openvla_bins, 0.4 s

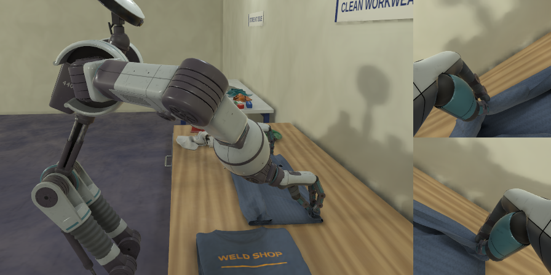R 354 227 1202, 44 85 30, 90 -44 -7, 0, tips 18 45 154, 27 61 154, 5 62 156. L 282 56 1632, 42 86 29, -91 42 6, 0, tips 21 -49 154, 30 -66 155, 6 -62 155. Base. Camera 1417, 0 -96 -29

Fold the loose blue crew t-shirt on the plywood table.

118 136 129 129 130 120 0 128 128 128 128 128 128 128 128 128 106 151 133 129 131 118 0 128 128 128 128 128 128 128 128 128 128 128 128
